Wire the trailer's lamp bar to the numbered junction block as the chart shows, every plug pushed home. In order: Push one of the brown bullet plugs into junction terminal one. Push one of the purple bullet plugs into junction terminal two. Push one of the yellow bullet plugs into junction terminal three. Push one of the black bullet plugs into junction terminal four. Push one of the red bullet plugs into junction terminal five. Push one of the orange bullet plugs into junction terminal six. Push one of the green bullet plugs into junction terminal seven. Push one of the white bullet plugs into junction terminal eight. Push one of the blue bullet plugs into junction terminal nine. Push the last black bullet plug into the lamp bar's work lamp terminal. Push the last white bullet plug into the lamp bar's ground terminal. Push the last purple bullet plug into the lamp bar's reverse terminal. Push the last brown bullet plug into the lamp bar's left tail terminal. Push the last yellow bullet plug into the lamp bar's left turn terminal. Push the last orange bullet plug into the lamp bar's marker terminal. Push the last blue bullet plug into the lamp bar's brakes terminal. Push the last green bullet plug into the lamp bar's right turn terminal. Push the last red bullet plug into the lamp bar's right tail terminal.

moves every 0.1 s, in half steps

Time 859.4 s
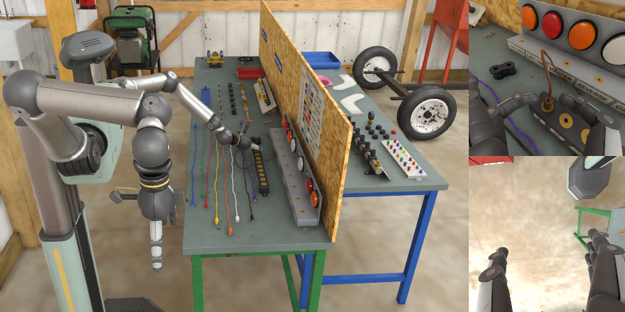C529 R459652432500600501494499600126t500425645i523574647m500574647r477574647e388578462 L529746718569548554562500421030t500528631i523398629m500480631r477398629e424658708

Lt500495498
hold
hold
hold
L485472489t500499500
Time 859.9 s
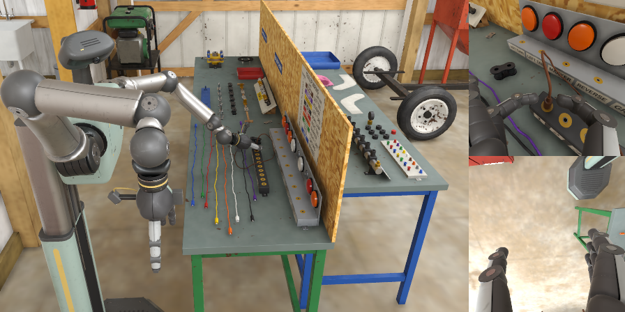C529 R458652432500600501494499600126t500425645i523574647m500574647r477574647e388578462 L529745718569547554562500421025t500523629i523398629m500480631r477398629e424658708

L470444476
L453430468496500499500
L446430461487498499500
L461432472476498493500
L481438488469498489500
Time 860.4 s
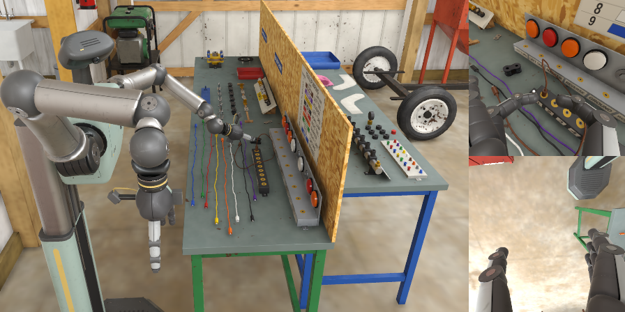C529 R458652432500600501494499600126t500425645i523574647m500574647r477574647e388578462 L519728710570551550562491422025t500522629i523398629m500480631r477398629e410651715

L493446497464500488500
L498448500465502484500
L496452499467504481500
L495450495467504481500
L496450482467506483500
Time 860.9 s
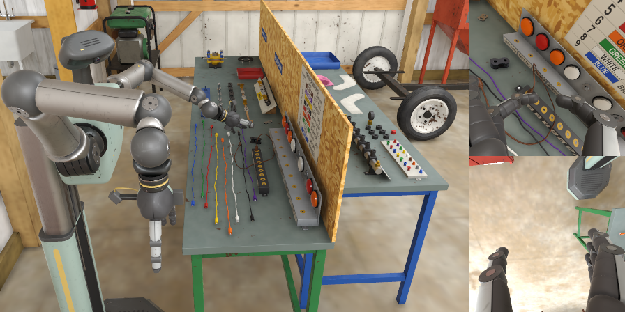C529 R458652432500600501494499600126t500425645i523574647m500574647r477574647e388578462 L518715709578553532557458430025t500522629i523398629m500480631r477398629e395649720

L499450467466508485500
L501460451465512492500
L501474436465514500500
L501486428465514506500
L501494428465514510500
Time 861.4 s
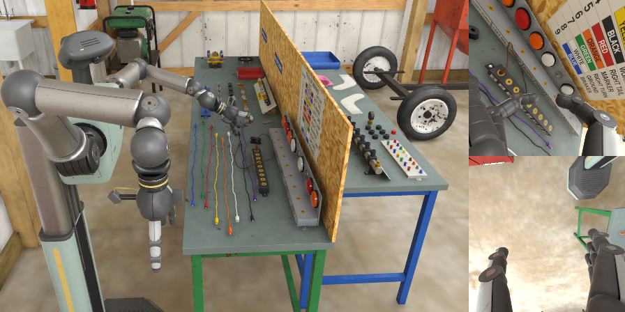C529 R458652432500600501494499600126t500425645i523574647m500574647r477574647e388578462 L518706694583556506549434443025t500522629i523398629m500480631r477398629e390648720

L503496425466514514500
L503498425469514518500e537490493
L503498425470514519500e543488492
L503498425470512521500e547488491
L503498425473512525500e552488486
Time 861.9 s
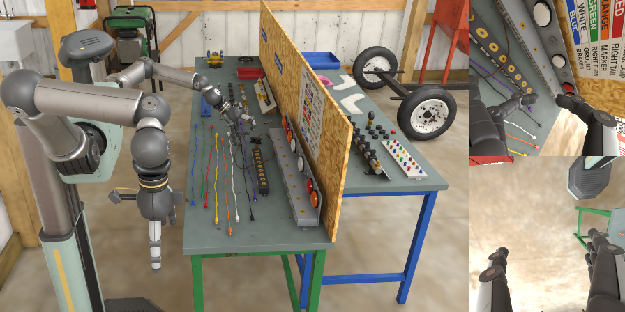C529 R458652432500600501494499600126t500425645i523574647m500574647r477574647e388577462 L520706673572566478555427459025t500522629i523398629m500480631r477398629e399645719

L502496421475510526500e559484482
L504498421478508528500
L504496419481508531500
L504496419481508533500
L505498417484506535500
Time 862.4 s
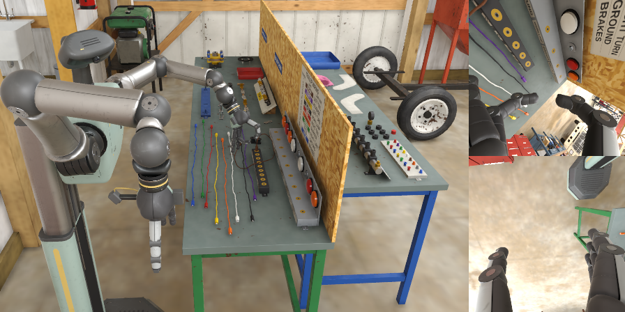C529 R458652432500600501494499600126t500425645i523574647m500574647r477574647e388578462 L521706651549576458571437468025t500522629i523398629m500480631r477398629e417641712

L505502415488504536500
L505504417490502535500
L504516431494496536500
L504528448499492537500
L501538463500488535500
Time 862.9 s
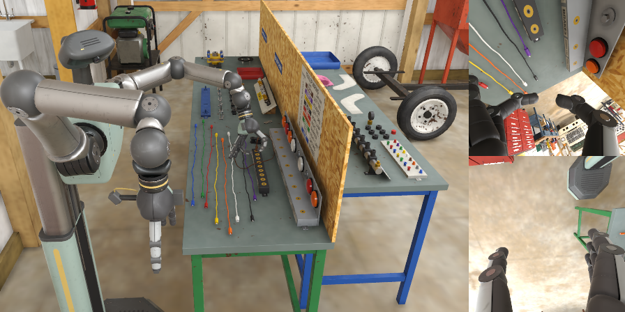C529 R458652432500600501494499600126t500425645i523574647m500574647r477574647e388578462 L522710630522585452589463474025t500522629i523398629m500480631r477398629e438639698

L500544475502484534500
L501550487502480534500
L502552491501480533500
L499556496503480530500
L500562498501478531500
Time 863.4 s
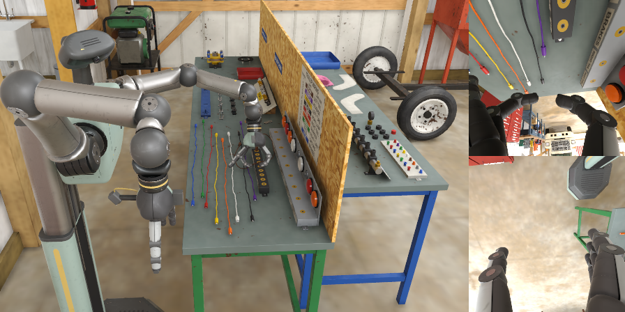C529 R458652432500600501494499600126t500425645i523574647m500574647r477574647e388578462 L522724626502590456599493491025t500522629i523398629m500480631r477398629e451643684

L500574500498478527500
L500580500495480522500
L499576502495486514500
L499558502
L497532503
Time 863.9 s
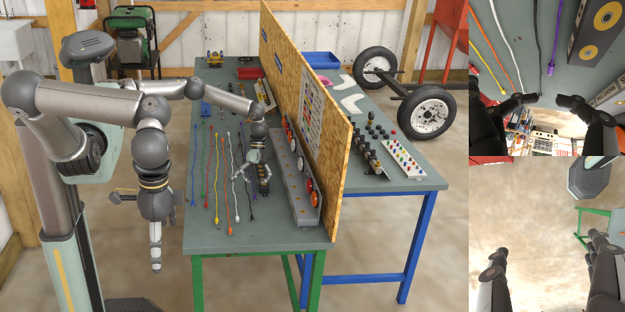C529 R458652432500600501494499600126t500425645i523574647m500574647r477574647e388578462 L522744626493588453599510505025t500522629i523398629m500480631r477398629e457654674

hold
L496498501
hold
L496502501
L496522501
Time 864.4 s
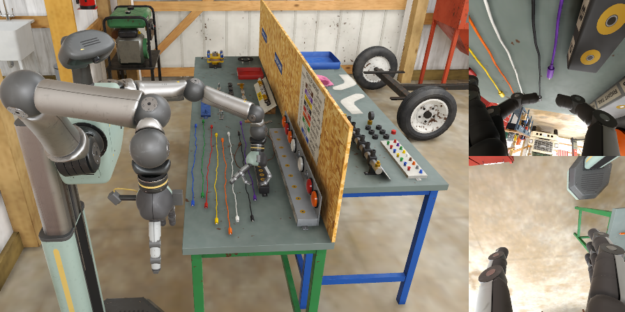C529 R458652432500600501494499600126t500425645i523574647m500574647r477574647e388578462 L522745626494588453599510505025t500522629i523398629m500480631r477398629e456655674

L494542499500504500500
L495552497
L496552499500504500500
L496544501
L496530501500500498500
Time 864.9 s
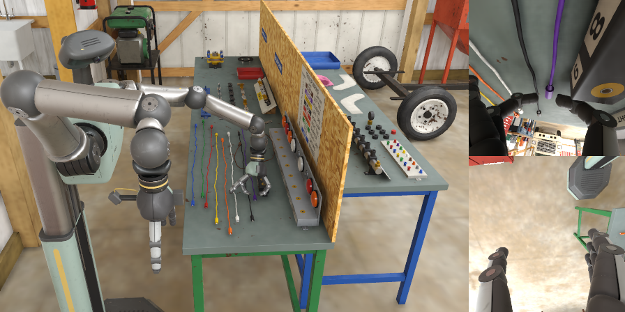C529 R458652432500600501494499600126t500425645i523574647m500574647r477574647e388578462 L522758625492588453599510502025t500522629i523398629m500480631r477398629e458662668

L496514501
hold
hold
hold
hold
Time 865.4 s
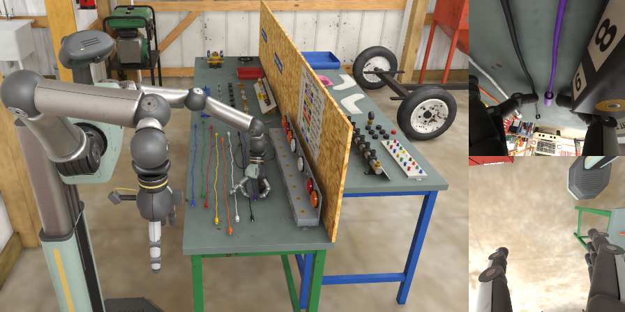C529 R458652432500600501494499600126t500425645i523574647m500574647r477574647e388578462 L522760625493588453600510502025t500522629i523398629m500480631r477398629e458663668

hold
hold
Lt500498500m500502500
L498500500t500495500m500505500
L498502500m500505500
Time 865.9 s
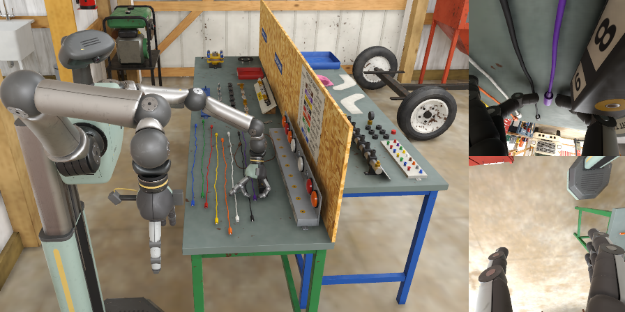C529 R458652432500600501494499600126t500425645i523574647m500574647r477574647e388578462 L522760625493588453600510502022t500521629i523398629m500482631r477398629e458663668

L498502500t500496500m500505500
L496502501t500497500m500505500
Lt500497500m500505500
Lt500497500m500505500
Lt500496500m500506500
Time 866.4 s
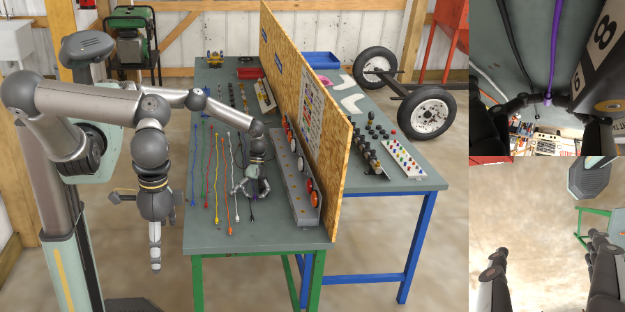C529 R458652432500600501494499600126t500425645i523574647m500574647r477574647e388578462 L522761625493588453600509502010t500516629i523398629m500489631r477398629e458663667

L496498501t500497498i500501501m500508496r500501501
L496492501t500488492i500504503m500521484r500505504
L496484501t500481485i500506505m500529473r500506505
L497476503t500484488i500506505m500525479r500506505
L496468501t500485491i500506505m500523484r500506505
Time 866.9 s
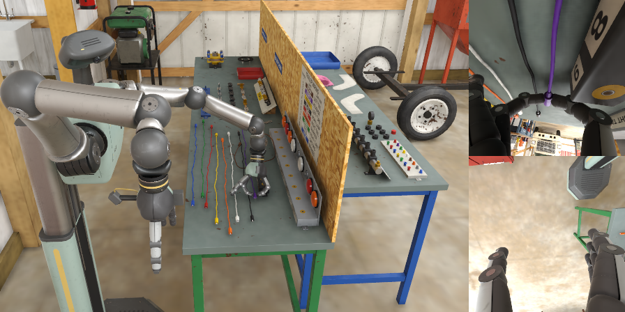C529 R458652432500600501494499600126t500425645i523574647m500574647r477574647e388578462 L522757625493588453600510502008t500515629i523403634m500490631r477403634e458662669

L496460501t500489494i500506505m500519488r500506505
L497450503t500489493i500507505r500507505
L497450503i500507504r500507504
L498468500i500507504r500506504
Li500507504r500506504
